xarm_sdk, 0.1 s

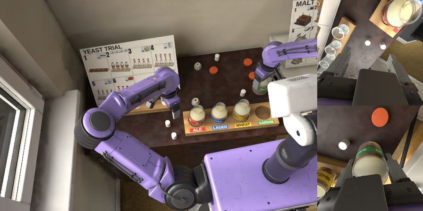R 518 -211 88, 0 0 -100, 41 -91 0, 68. L 441 219 173, 0 0 -100, -95 -32 0, 86. Base. Camera -92 247 1193, 47 2 -88, -17 -98 -11
right.set_servo_cartesian([518.3, -211.3, 88.2, 179.9, 0.2, 24.4])
right.set_gripper_position(617)
left.set_servo_cartesian([441.5, 219.2, 172.6, 179.9, 0.1, -71.2])
left.set_gripper_position(776)
base.move(0.0, 0.0, 0.0)

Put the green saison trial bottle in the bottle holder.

right.set_servo_cartesian([517.7, -210.5, 92.0, 179.9, 0.2, 24.9])
right.set_gripper_position(528)
left.set_servo_cartesian([440.8, 219.4, 172.9, 180.0, 0.0, -71.2])
